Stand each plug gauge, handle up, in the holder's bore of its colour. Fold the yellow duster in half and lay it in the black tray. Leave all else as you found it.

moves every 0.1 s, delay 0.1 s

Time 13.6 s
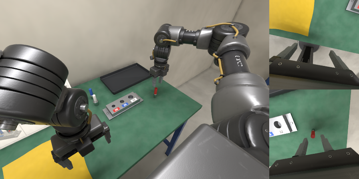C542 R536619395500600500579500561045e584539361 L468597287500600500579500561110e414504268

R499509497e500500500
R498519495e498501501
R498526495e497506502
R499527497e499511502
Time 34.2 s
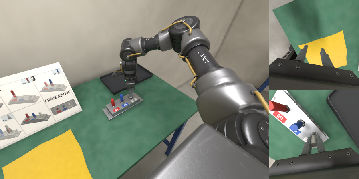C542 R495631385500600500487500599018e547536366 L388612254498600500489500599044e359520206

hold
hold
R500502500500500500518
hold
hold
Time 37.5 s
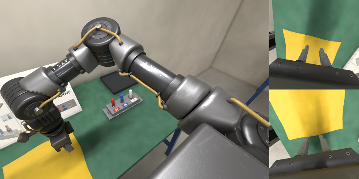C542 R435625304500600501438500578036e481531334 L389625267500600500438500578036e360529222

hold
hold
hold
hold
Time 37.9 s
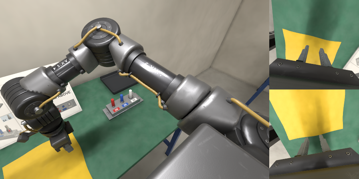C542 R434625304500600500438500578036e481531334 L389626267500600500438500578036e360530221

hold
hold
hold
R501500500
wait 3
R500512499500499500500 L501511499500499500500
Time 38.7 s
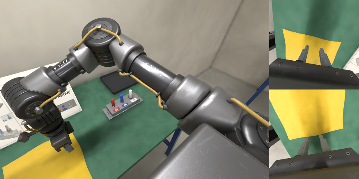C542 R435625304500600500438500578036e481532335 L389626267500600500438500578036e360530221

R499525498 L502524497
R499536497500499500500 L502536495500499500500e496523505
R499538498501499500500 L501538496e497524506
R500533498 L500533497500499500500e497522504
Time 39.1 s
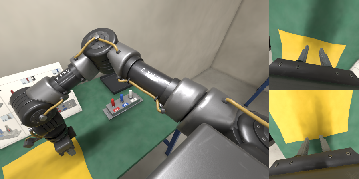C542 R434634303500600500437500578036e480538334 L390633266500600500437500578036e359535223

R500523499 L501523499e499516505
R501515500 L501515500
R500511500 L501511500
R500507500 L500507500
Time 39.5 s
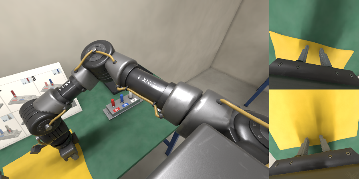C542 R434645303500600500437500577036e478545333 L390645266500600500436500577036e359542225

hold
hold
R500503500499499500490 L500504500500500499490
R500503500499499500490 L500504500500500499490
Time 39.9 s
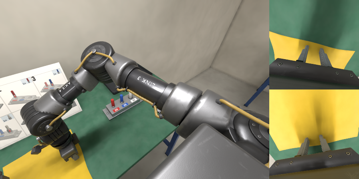C542 R434645303500600500437500577036e477546333 L389645266500600500436500577036e358543226

R500503500500500500490 L500504500500500500490
R500503500500500500490 L500504499500500500490
R500503500500500500490 L500504499500500500490
R500504500500500500490 L499504500500500499490
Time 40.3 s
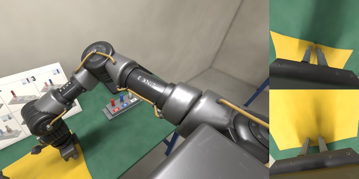C542 R434645303500600500436500577026e477546334 L389645266499600500436500577019e358543226

R500503501500500500490 L499504500500500499491
R499503501500500500491 L499504500500500500494
R499504502500500500493 L499504500500500500494
R499503501500500500495
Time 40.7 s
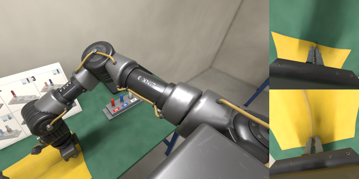C542 R434645303500600500436500577007e477546334 L390645266499600500436499577003e358543225

hold
hold
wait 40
R499489501 L499489500
R499473501 L499473500
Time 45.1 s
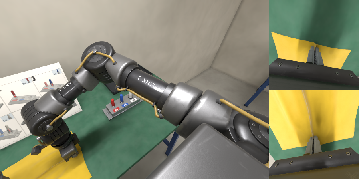C542 R434645303500600500436500577003e477546334 L389645266500600500436499577003e358543225

R500458501e506466500 L499458501
R502452500 L501452499
R501450500 L501450500
R500450502 L500450502e507463490
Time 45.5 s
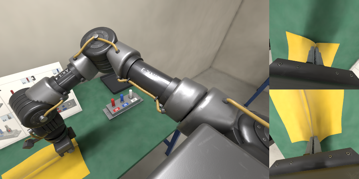C542 R434631303500600500436500577002e480535334 L390631266500600501436499577003e359533221

R497453511502500501500 L498453510501499502500
R495456522504499503500 L497456519504498504500
R493464536508498506500 L495464532507498506500
R490471548510497508500 L493471543510497508500
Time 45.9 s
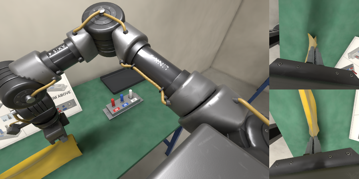C542 R433612307498600503436496577002e485522334 L389612269497600503435496576003e362520219

R488478555511497510500 L492477550511497510500
R487481557511497510500e520485510 L491480552511497511500e517486527
R487481557512497511500 L491481553511497511500e519487529
R487479557512496511500 L492480552512496511500e519489528
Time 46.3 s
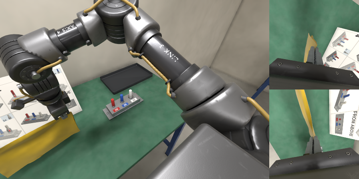C542 R429602327485598516434478572002e493515337 L386602288485597516434478572003e368514227

R487479556512496511500 L492480551512496511500e519492527
R487480557512497511500 L491479552512497511500e520493528
R487480557512497511500 L491480552512497512500
R487480555511497511500 L492480550511497511500
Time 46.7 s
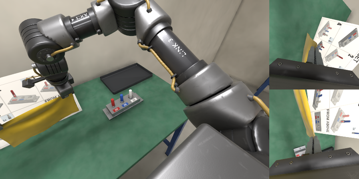C542 R423594349470590530436457564002e500511342 L382593308470590530436457564003e376510238

R489482547509497510500 L493483543510497510500
R492486536507498508500 L494486533508498508500
R495492519505499505500 L497493518505499505500
R497497507
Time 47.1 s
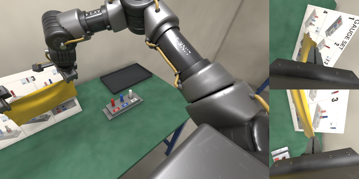C542 R419587368457581539440442555002e507513347 L379587326457581540440441555003e383509248

hold
L499500499
hold
hold
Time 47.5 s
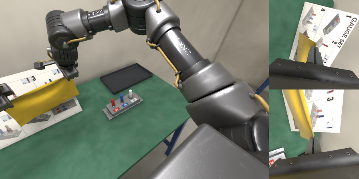C542 R418586370455580541441439553002e508513348 L379586327455580541441439553003e384509249

hold
R500500499 L500500499
B500500495
B500500487
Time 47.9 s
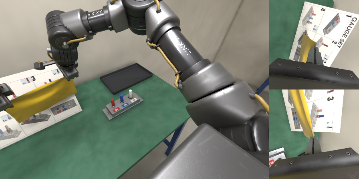C542 R418586370455580541441439554002e507513347 L379586327455580541441439553003e384509249

B500500476
R503500502 B500500467
L502499502 B500500458
B500500450
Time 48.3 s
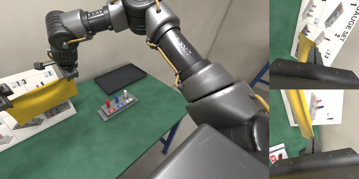C542 R418586370456580541441439554002e508513348 L379586327456580541441439553003e384509249

L501500500 B500500442
L502500500 B500500436
B500500430
R502500501 B500500425
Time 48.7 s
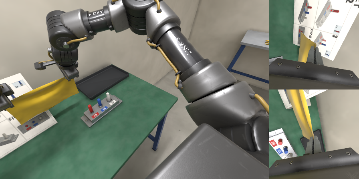C542 R418586370456580541441439554002e508513348 L379586328456580541441439553003e384509249

B500500423
B500500420
L500499500 B500500418
B500500419
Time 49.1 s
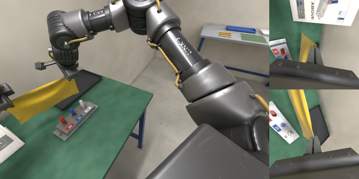C542 R419586371455580541441439554002e508513348 L380586328456580541441439553003e384509249

B500500420
B500500423
B500500426
R500499499 B500500431
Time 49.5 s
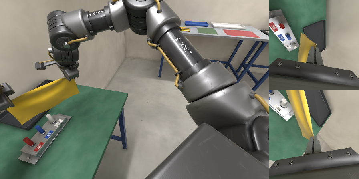C542 R419586371455580541441439554002e508513348 L380586328455580541441439553003e384509249

B500500436
L500500499 B500500445
L499500498 B500500452
R499499498 B500500459
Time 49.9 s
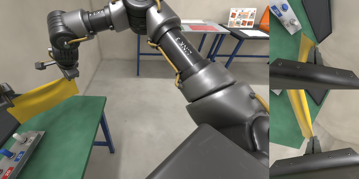C542 R419586370455580541441439554002e508513348 L380586328455580541441439553003e384509249

B500500469
R499500499 L499500499 B500500479
B500500488
R498500499 L498500498 B503500496
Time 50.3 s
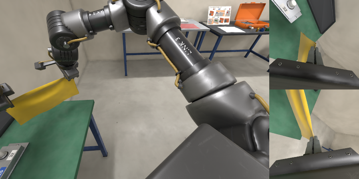C542 R418586370455579541441439554002e508513348 L379586328455579541441439553003e384509249

B511500500
B525500501
B538500501
B548500501
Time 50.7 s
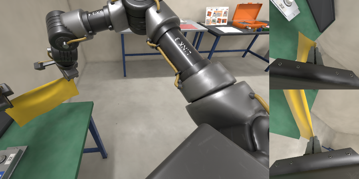C542 R418585371455579541441439553002e506513349 L379585328455579542441439553003e383510251

B555500501
B560500500
B559500500
B556500500
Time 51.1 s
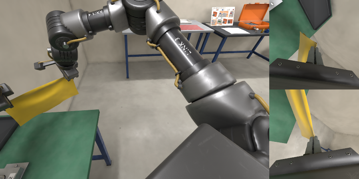C542 R418586370455580541441439554002e508513347 L379586327456580541441439553003e384509249

B550500501
B540500500
B527500500
B513500500
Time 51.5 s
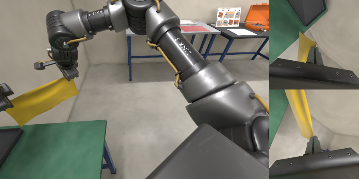C542 R418587370456580541441440554002e508513346 L379587327456580541441440554003e385509248

B503500505
B499500514
B499500528
R497501500 L497501499 B500500541
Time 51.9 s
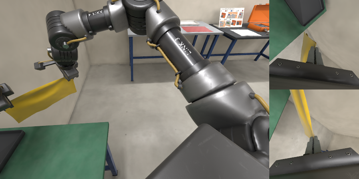C542 R418586370455579541441439553002e507513348 L379586327455579541441439553003e383509249

R495502500 B500500551
L497501498500499500500 B500500561
B500500567
R501498497 B500500573
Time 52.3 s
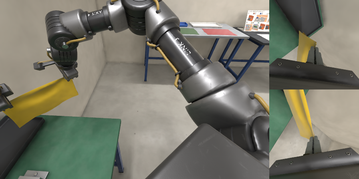C542 R418586370455580541441440554002e508513347 L379586327455580541441440553003e384509248

L500499499 B500500576
B500500578
B500500574
B500500571
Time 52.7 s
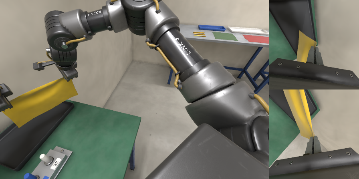C542 R418586370455580541441439554002e507513347 L379586327455579541441439553003e384509249

B500500563
L502499500 B500500554
B500500544
R502500502 B500500533
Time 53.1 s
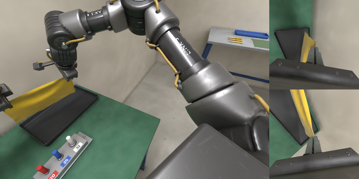C542 R418586370456580541441439554002e507513348 L379586327455579541441439553003e384509249

L502500501 B500500521
hold
R503500501 L502499502
hold
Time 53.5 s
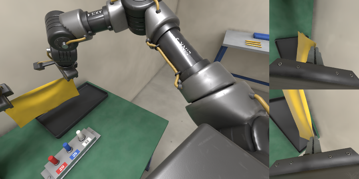C542 R418586370456580541441439554002e507513348 L379586327455579541441439553003e384509249

R501500501
hold
hold
L500500499
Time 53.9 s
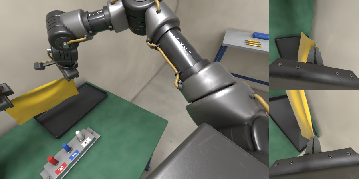C542 R418586370455580541441439554002e507513347 L379586327455579541441439553003e384509249

hold
hold
hold
hold
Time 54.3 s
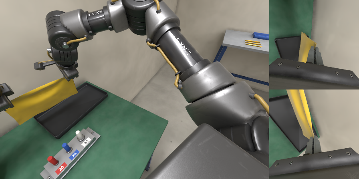C542 R418586370455580541441439554002e507513348 L379586327455579541441439553003e384509249

hold
hold
hold
hold
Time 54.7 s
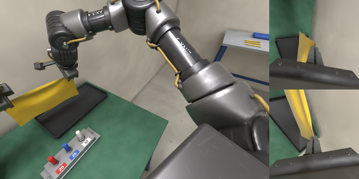C542 R418586370455580541441439554002e507513348 L379586327455579541441439553003e384509249

R496504513501498501500 L499504511501498501500
R492509528501496501500 L498509523501496501500
R489514542501495502500 L497514535501495502500
R487517550502494503500 L496517542502494502500
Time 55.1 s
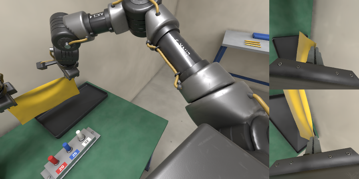C542 R416588375454579541440439551002e508516350 L379588332453579540440438551003e386511254

R486517552502494503500 L496517544502494503500
R486517551502494503500e490527504 L496517542502494503500
R486518547502494503500 L497519539502494503500
R488523542502494503500 L498524535502494503500
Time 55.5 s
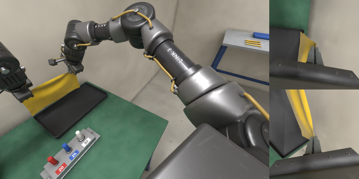C542 R411595395448577538438436546002e505526352 L377594348448577538438436545003e397521267

R494531527502496502500 L500531523502496502500
R502538511501498501500 L504537509
R510537496500499499500 L510537496500500499500
R516533488499500498500 L517534488499500498500
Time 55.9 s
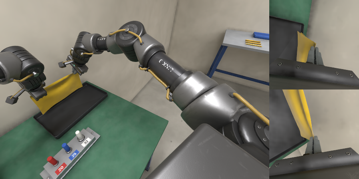C542 R408606406444575536437434541002e501539352 L377606357444575536437434540003e406533276

R521529485498500496500 L522530485498500496500
R525528484497500496500 L525529484497500496500
R525528484497500495500e515500507 L525527484497500496500
R526528484497500495500e516504508 L526527483497500495500
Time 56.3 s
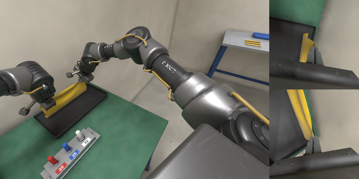C542 R416619402448578534434437542002e507542357 L385619353447578534434437542003e405539277

R525526483497500495500e517511509 L525526483497500495500
R526527483497500496500e518514510 L524527483497500495500
R525527484497500496500 L525528483497500495500
R525527484497500496500 L525526484497500496500
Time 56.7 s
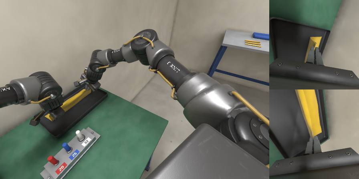C542 R426630395453582531431443544002e514546361 L395630346452582531430443544003e404544278

R523524485497500495500 L523525485497500496500
R520521487497500496500 L520521487497500496500
R512512492 L512513492
hold
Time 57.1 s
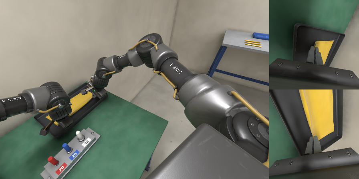C542 R436641389457586528428449547002e519550363 L404641340457586528427449546003e405549279

hold
R499500500500500499500 L500500499
hold
hold
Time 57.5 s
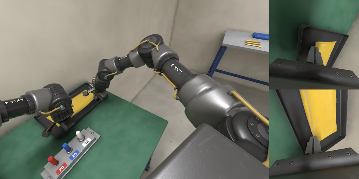C542 R437642388458587527427450547002e519550363 L405642340458587527427450546003e405550279

hold
R500499500500500500518 L500499500500500500517
hold
hold
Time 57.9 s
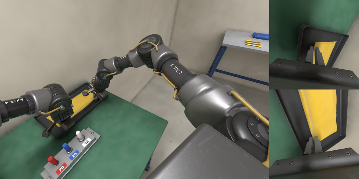C542 R437642388458587527427450547013e519550363 L405642340458587527427450546015e405550279

R500500499 L500500500
R503495498 L502495498
R507485495 L507485496
R510474494 L510474494
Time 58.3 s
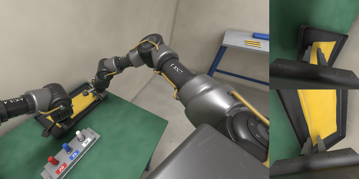C542 R437641388458587527427450547020e520550363 L406641339458587527427450546020e405550278

R511470492e514476502 L512469493e503473498
R511464493e515471501 L511464492e508463498
R511456493500500500500e516467499 L510456493e509456496
R510448494e517464498 L510448494e511449492
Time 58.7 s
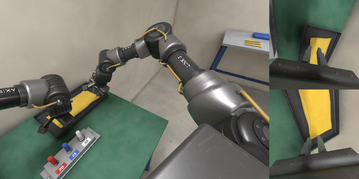C542 R441630386458587528427450547020e525541364 L410629337458587527427450546020e406539278

R510445493e516464496 L510445493e512449490
R509449494e514468494 L509449493e515451489
R507458495e512474494 L507458495e512461489
R504473496 L505473497
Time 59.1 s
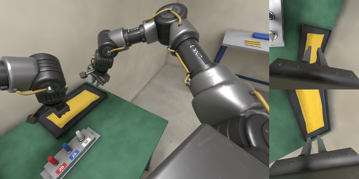C542 R445607383458586528427450547020e532527363 L414606334458586527427450546020e411519274

R501487499 L502488499
hold
hold
hold
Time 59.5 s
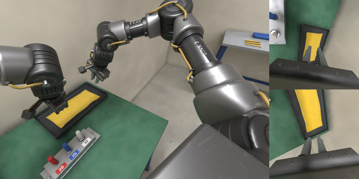C542 R446601382458587527427450547020e534522361 L415602334458587527427450547020e413513272

L500499500
hold
hold
hold
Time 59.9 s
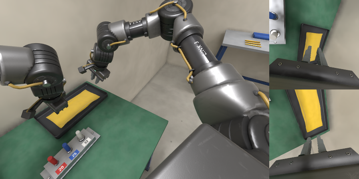C542 R446602382458587527427450547020e534522361 L415601334458587527427450547020e413513272

hold
hold
hold
hold
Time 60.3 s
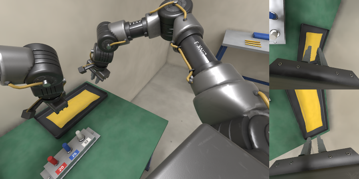C542 R446602382458587527427450547020e534522361 L415601334458587527427450546020e413513272

hold
hold
hold
hold
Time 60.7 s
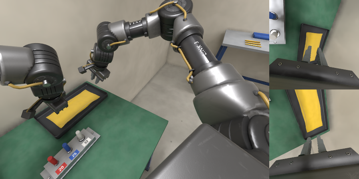C542 R446602382458587527427450547020e534522361 L415601334458587527427450546020e413513272

done
